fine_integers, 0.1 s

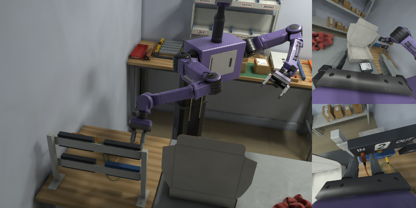R 373 -686 248, 49 -49 -72, -70 -71 0, 35. L 461 53 397, 31 -92 -25, -87 -38 32, 94. Base. Camera 1415 -1247 1222, -72 45 -53, 51 86 4
37311,-68560,24811,24729,-10194,10011,3453,46060,5296,39683,17688,-8659,10756,9400,0,0,0

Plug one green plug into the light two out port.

35497,-67806,26591,24098,-11417,9531,3453,46048,5318,39691,17685,-8659,10759,9400,4,0,1
